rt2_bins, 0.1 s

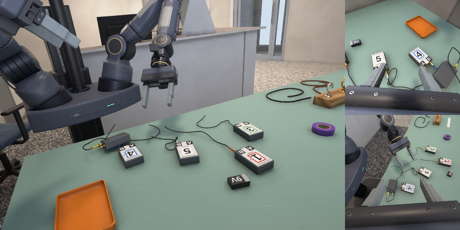R 501 -110 345, -15 72 -67, 98 21 0, 74. L 484 106 138, 53 -55 -65, -77 -64 -8, 70. Camera 1022 -207 362, -76 52 -40, 59 80 -9

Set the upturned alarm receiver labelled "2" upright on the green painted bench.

0 128 128 128 128 128 128 82 115 119 121 131 124 104 92
